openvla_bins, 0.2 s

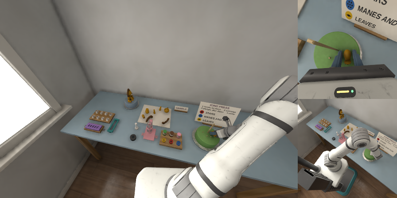R 492 256 753, -14 34 93, 97 -17 20, 31. Base. Camera 778, 0 -75 -66

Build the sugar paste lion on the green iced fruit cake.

129 127 124 128 128 128 71 128 128 128
